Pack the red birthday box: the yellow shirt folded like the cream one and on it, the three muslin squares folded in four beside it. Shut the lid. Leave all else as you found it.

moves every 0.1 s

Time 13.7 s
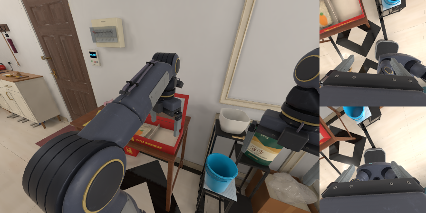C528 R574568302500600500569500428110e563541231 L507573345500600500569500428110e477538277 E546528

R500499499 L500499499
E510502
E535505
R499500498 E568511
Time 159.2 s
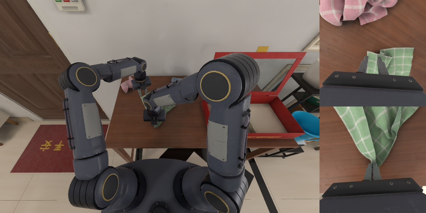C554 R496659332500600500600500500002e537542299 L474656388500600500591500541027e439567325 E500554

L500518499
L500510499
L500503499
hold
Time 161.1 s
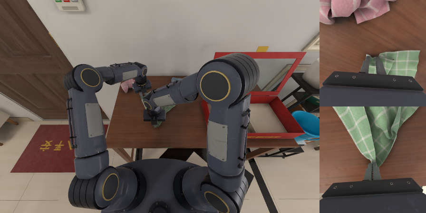C554 R496659332500600500600500500002e537542299 L475662388500600500592500540018e440569327 E500554

hold
L500502499500500501496
L501503499
L501503499500500500497
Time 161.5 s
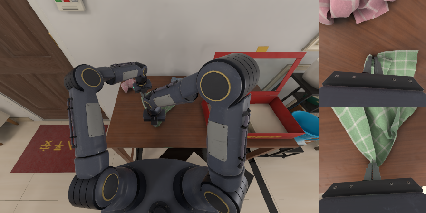C554 R496659332500600500600500500002e537542299 L475662388500600500592500540006e440569327 E500554

L502502499
L501502499499500500497
hold
L502502499
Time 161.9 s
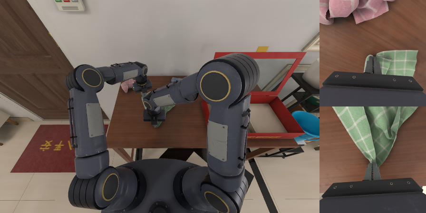C554 R496659332500600500600500500002e537542299 L475662388500600500592500540001e440570327 E500554

hold
L501502499
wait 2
R500496499500498500500 L501498499501500500500
R500492499500497500500 L501494499501501500500
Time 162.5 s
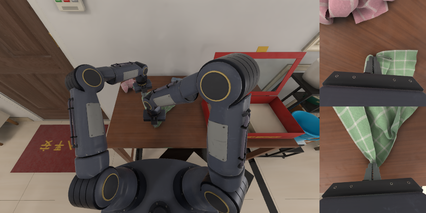C554 R496658332500600500600500501002e537542299 L476662388500600500592500540001e440570327 E500554

R499488499500495500500 L501487498501501500500
R499485499500494500500 L501482498502502500500
R499484499500494500500 L502480498502502500500
R499485499500494500500 L502481498502502500500
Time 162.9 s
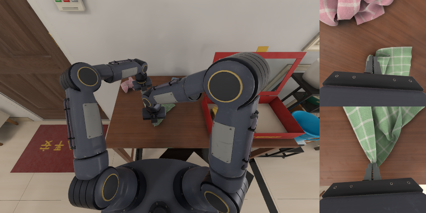C554 R495653332500600500600500509002e540540296 L476656388500600502593499538001e440566324 E500554

R499488499500495500500 L501484499
R500491499500497500500 L500488499501501500500
R500495499 L500494499
R500498499501499500500
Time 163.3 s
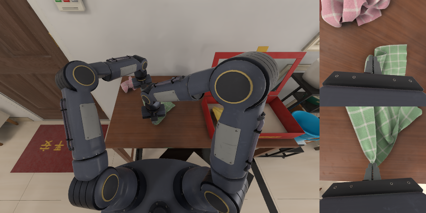C554 R495649332500600499599500514002e542539295 L476651388500600504593498536001e439563322 E500554

hold
hold
hold
R498494498500501500500 L500494499501502501500
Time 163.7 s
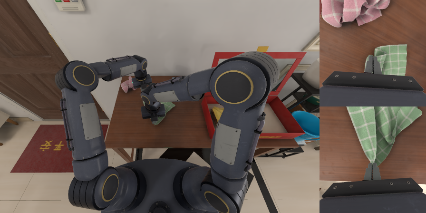C554 R495649332500600500599500515002e542539295 L476651388500600504593499536001e439563322 E500554

R496489496500502500500 L500489498501504501500
R495486495500502501500 L501486497501505500500
R495484496500502501500 L501485497501506500500
R494481496499503500500 L500482498501507501500
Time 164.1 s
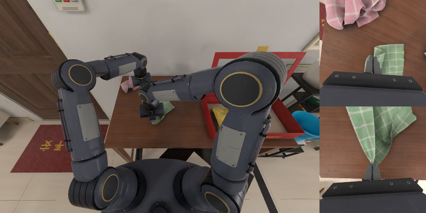C554 R493643330500600500599500512002e543538292 L476646387500600505595499530001e439561320 E500554

R493480495499504500500 L500480497501509501500
R491477494500504500500 L500477496502510501500
R490474494500504500500 L500474496502510501500
R488471493500505500500 L500471496502511501500
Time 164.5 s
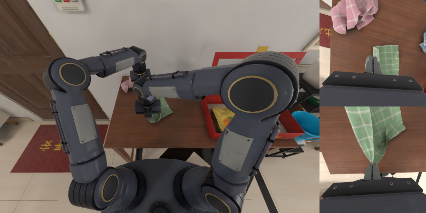C554 R489634329500600500600500506002e544536288 L476636386499600508599500516001e438557317 E500554

R488469493500505500500 L500468496502512501500
R487468493500503500500 L499467495502510501500
R486466493500502500500 L498465495502507500500e494492489
R485466494 L497464496502504500500e494492489
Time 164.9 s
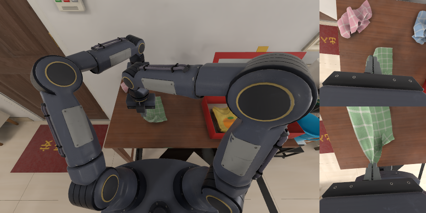C554 R483620326500600500600500500002e544534284 L475622385500599511600500502001e436552311 E500554

R485465494 L495464495502501500500e497491489
R485467494 L496465495502500500500e499491489
R485468494 L494466495502500500500e498492489
R486471494 L494468495502500500500e498493491
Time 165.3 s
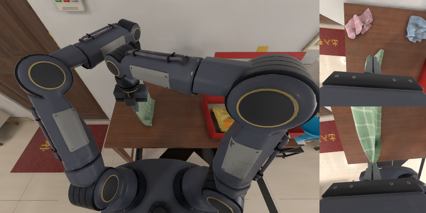C554 R477605324500600500600500500002e542534282 L473607383500599514600500500001e435548306 E500554

R487474495 L494471496
R489477496 L494474496501500501500
R490479497 L495477496501500501500
R492481497 L496480496501500500500
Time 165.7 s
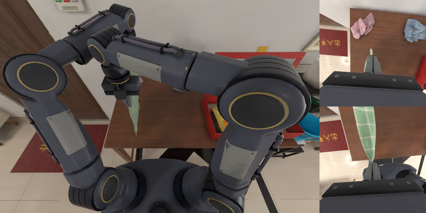C554 R472595322500600500600500500002e539534282 L470596382499599516600501501001e434546303 E500554

R493484496 L496482497501500500500
R494486497 L496484497501500500500
R495488498 L497486497501500500500
R497493498 L498492498
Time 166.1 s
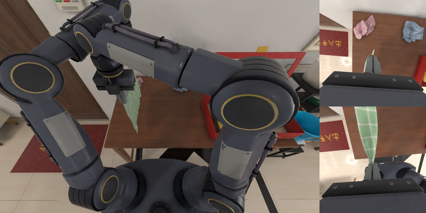C554 R469589322500600500600500500002e536535282 L468590381500599517600500501001e434545301 E500554

hold
hold
L501499499
hold
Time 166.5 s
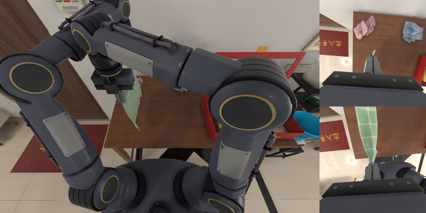C554 R468589321500600500600500500002e536535282 L468589381500599517600500501001e434545301 E500554

hold
hold
hold
hold
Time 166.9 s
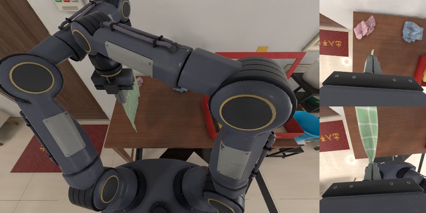C554 R468589321500600500600500500002e536535282 L468589381500599517600500501001e434545301 E500554

hold
hold
hold
hold
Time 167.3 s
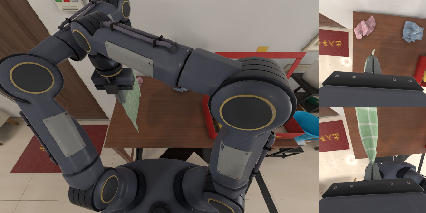C554 R468589321500600500600500500002e536535282 L468589381500599517600500501001e434545301 E500554

hold
hold
hold
hold
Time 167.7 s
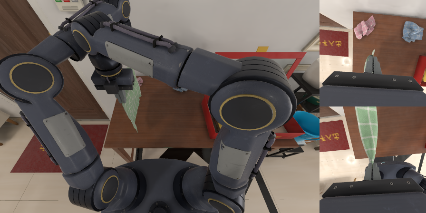C554 R468589321500600500600500500002e536535282 L468589381500599517600500501001e434545301 E500554

hold
hold
hold
hold
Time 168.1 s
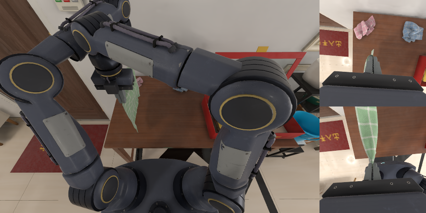C554 R468589321500600500600500500002e536535282 L468589381500599517600500501001e434545301 E500554

hold
hold
hold
hold
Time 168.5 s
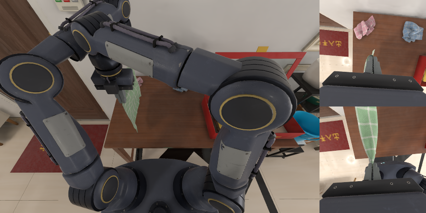C554 R468589321500600500600500500002e536535282 L468589381500599517600500501001e434545301 E500554

hold
hold
R497504499 L497504499
R493508499 L493509499
R491511499 L491511499
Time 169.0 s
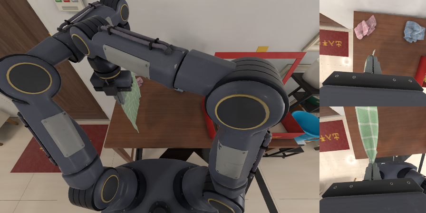C554 R467591321500600500600500500002e535535283 L467591381500599517600500501001e433544301 E500554

R492511499 L493511499
R494512498 L494511499
R496513498 L495512499
R497514499 L497514499
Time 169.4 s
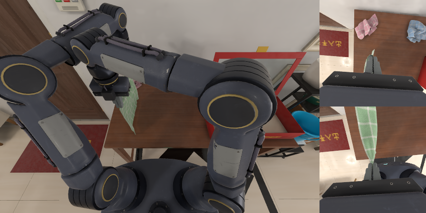C554 R464597321500600500600500500002e532536283 L463597381500599517600500501001e431544300 E500554

R500514499 L500514499
R505515499 L505515499500501500500
R511516499 L511516499499501500500
R517517499 L517517499
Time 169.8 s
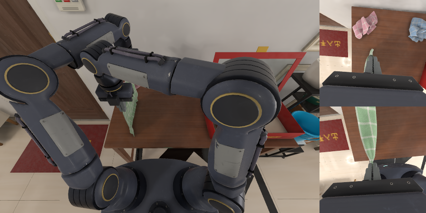C554 R466604321500600500600500500002e534536284 L466604381500599516600500500001e431545301 E500554

R522518499 L523517499499500500500
R526518499 L526518499499500500500
R527518499 L527518499498500500500
R527518499 L527519499
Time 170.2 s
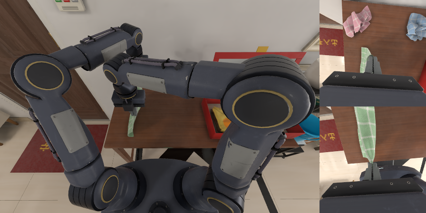C554 R477612321500600500600500500002e541534282 L477612381500599514600500500001e435547305 E500554

R526518499 L526518499499500500500
R527518499 L527518499e511510514
R528518499 L528518499499500500500
R529518499 L529518499
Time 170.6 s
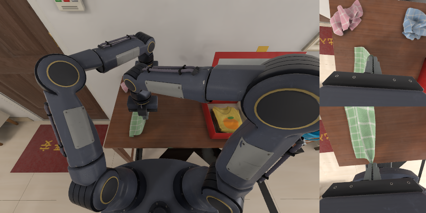C554 R488620321500600500600500500002e548533281 L488620381499599512600501500001e440551311 E500554

R530518500 L529517499499500500500
R529516499 L529516499
R529515499 L529516499499500499500
R528515499 L528515499
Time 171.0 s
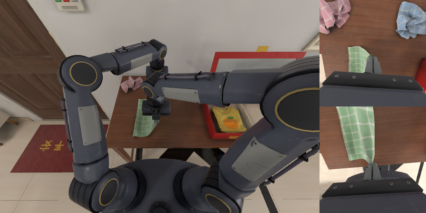C554 R501628321500600500600500500002e555532279 L501628381500599511600500501001e448555316 E500554

R526514499 L526514499
R525513499 L525512499
R524512499 L524512499
R523510499 L523510499
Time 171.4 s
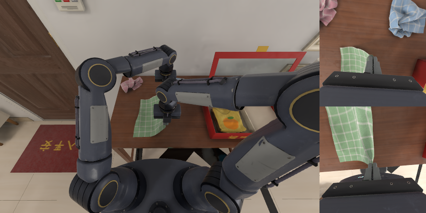C554 R511634321500600500600500500002e560532278 L511634381500599510600500501001e456559320 E500554

R521507499 L521508499
R519506499 L519505499
R518505499 L518505499
R517504500 L517504499
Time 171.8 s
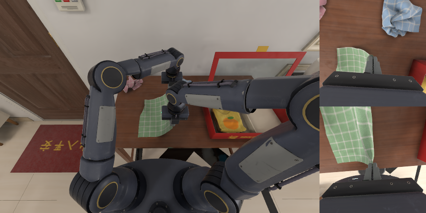C554 R520636321500600500600500500002e564532276 L520636381500599510600500501001e463562322 E500554

R516504499 L515503500
R513503499 L513502499
R513502499 L513502499
R512501499 L512502499
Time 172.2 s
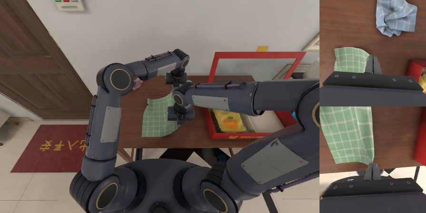C554 R526638321500600500600500500002e567532275 L526638381500599511600500501001e468564323 E500554

R511501499 L511501499
R506501499 L506500499
hold
hold
hold
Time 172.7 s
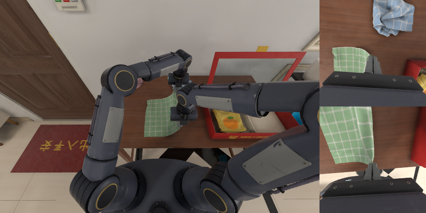C554 R528638321500600500600500500002e568532274 L528638381500599511600500501001e470566323 E500554

hold
hold
R499499499 L499499499
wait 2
R494500499 L494499499
R489500499 L489500498
R485500498 L485500498e487497501
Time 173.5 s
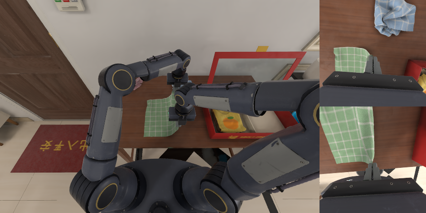C554 R526638321500600500600500500002e567532275 L526638381500599511600500501001e468564323 E500554

R484500498501499500500 L484500498e486497501
R482501497 L482501498e485495500
R479502497 L479502497e484494499
R476504497 L476503497499501501500e482495499
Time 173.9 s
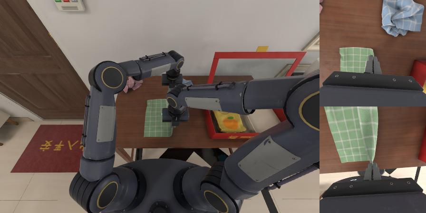C554 R519639321500600500600500501002e563532278 L519639380500599511600500501001e461562322 E500554

R474506497 L473506497498501501500
R472509497500500500500 L471509497497500500500
R471513497 L471513497497500500500
R473515497 L472515498497500500500
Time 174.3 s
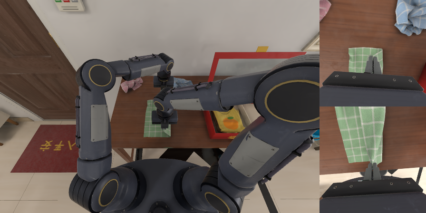C554 R507643320501600500600499501002e553533283 L506643379500600507600500500001e453561322 E500554

R475516497 L474517497496500500500
R477518497 L476517497496500500500
R479518498 L479517498497500500500
R483517498 L482517498498500500500
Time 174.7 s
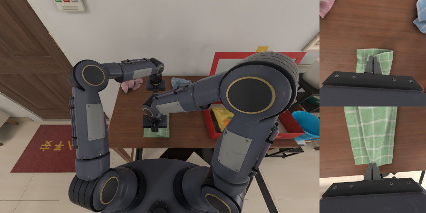C554 R496651319500600500600500501002e542536289 L496651378500600502600500500001e447563323 E500554

R486516498 L485516499498500500500
R488514499 L487514499
R491512500 L490512499
R493511499 L492510499
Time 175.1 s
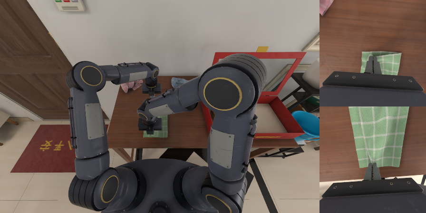C554 R491658319500600500600500501002e535539292 L490657378500600500600500500001e444565325 E500554

R494509499 L493508499
R496505499 L496505499
hold
hold
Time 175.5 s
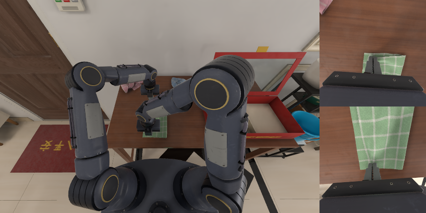C554 R489660319500600500600500501002e532541294 L488660378500600500600500500001e443566325 E500554

hold
hold
hold
R501499500 L502499499
hold
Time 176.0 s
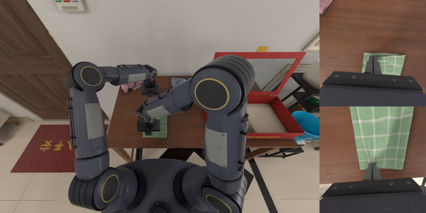C554 R489660319500600500600500501002e532541294 L488660378500600500600500500001e443566325 E500554

R501500499
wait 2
R499500499 L500500500
R497500499 L500501501
R495501499 L499502501
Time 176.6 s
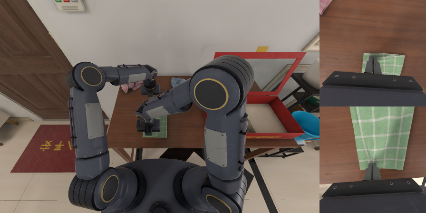C554 R489660319500600500600500501002e532541294 L489660379500600500600500500001e444566325 E500554

R495501500
L500500500
hold
hold
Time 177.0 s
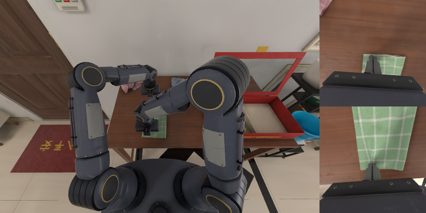C554 R488661319500600500600500501002e531541294 L488661379500600500600500500001e444567325 E500554

hold
R499499499500501500534 L499499499500499500533
R498499499
R497500499 L498499499
R497500499 L497500499
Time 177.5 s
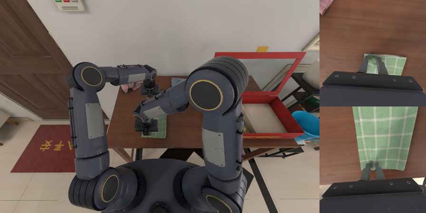C554 R487661319500600500600500500022e530542294 L488661379500600500600500501032e443566325 E500554

R496499499 L497499499
R496499499 L497499499
R496499498 L496499499
R496499498 L496498499
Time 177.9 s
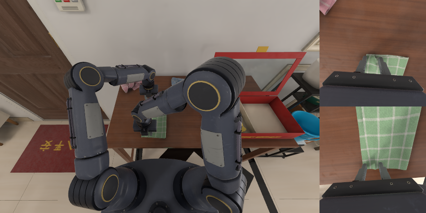C554 R485661318500600500600500500036e529542294 L486661379500600500600500501034e442566325 E500554

R497495499 L497494499501500500500
R498490500 L498490499
R498483500500500501500 L499484499
R498480499 L499479499e495495495
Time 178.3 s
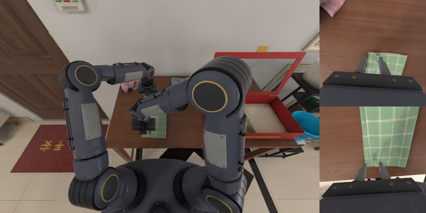C554 R484655319499600500600501500036e531541293 L485656379500600501600500501034e441564323 E500554

R499480499 L499480499
R500484499 L499484499
R500490499 L500490499
hold
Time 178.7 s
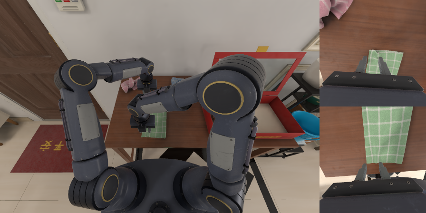C554 R483650319499600500600501500036e534538290 L484650379500600501600500501034e440562321 E500554

hold
hold
R507498500500498500496 L497498499500503499497
R513497500500495500500 L493497498500505499500
R516497499500493501500 L491496497500506499500
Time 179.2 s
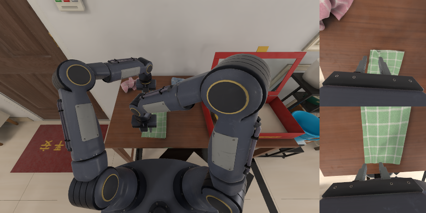C554 R486649319500600500600501503036e536538290 L483650379501600500600499497034e438561321 E500554

R517497499501493501500 L491496497500507499500
R519496500501493501500 L491495497501508499500
R520496501500492501500 L490496496501508499500
R522496501500490501500 L489496496500509499500
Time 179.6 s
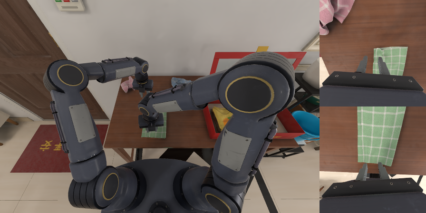C554 R492648319498600500599502513032e544536289 L479648378502600501599498488031e434560318 E500554

R523496502501490501500 L488496495500511499500
R524496502501489501500 L488495494500512499500
R525496502500488501500 L488495494501512499500
R525496503500486501500 L488496493501513499500
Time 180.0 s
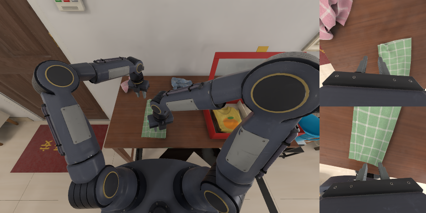C554 R504647320496600501595504531032e554535287 L473647376504600501595496469031e429559316 E500554

R525496505501486501500 L489496492501514498500
R523497505501485501500 L490496492500515498500
R519497506501484502500 L492497491500516498500
R514498507501483502500 L494498490501517498500
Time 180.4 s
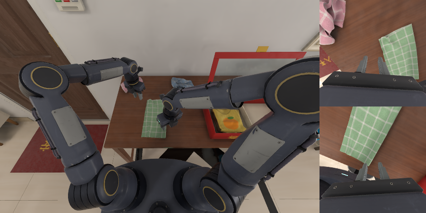C554 R513645323493600500585506552032e563535286 L469645372507600500586494449031e423558312 E500554

R510498507501483501500 L497498489501518498500
R505499508501482501500 L499499489501518499500
R501500509502482501500 L501500488502518500500
R500501511502482501500 L503501487502518499500e492501496
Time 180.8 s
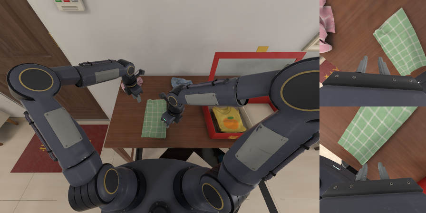C554 R516645327491600500568506573032e566536287 L468645368509600500568494427031e420557309 E500554

R500502512502482500500 L504501486502518499500e491502497
R499503513502482500500 L505502486502518499500
R499502513502483501500 L507502486502517500500
R499503514502484501500 L509502486501516500500
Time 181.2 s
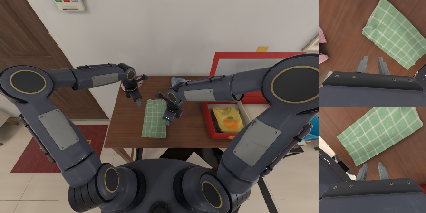C554 R515646332490600500546505589032e567538292 L471646362510599501547496412031e417557308 E500554

R499503514502485501500 L509503486501515499500
R498504514502486500500 L510504487502514499500
R498504514502487500500 L510503487502513499500
R498504513501488501500 L511503487501512500500
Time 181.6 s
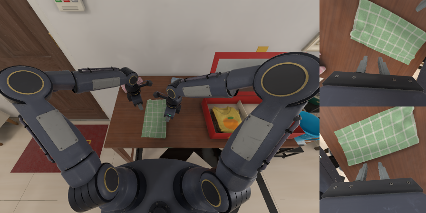C554 R514648339490599500526502596032e566541298 L475648357512599501527497404031e416557307 E500554

R498503511501489501500 L510503489501511500500
R498503510501490500500 L511504490501510500500
R498503510501491500500 L510503490501509499500
R498503510501492501500 L509503490501508499500
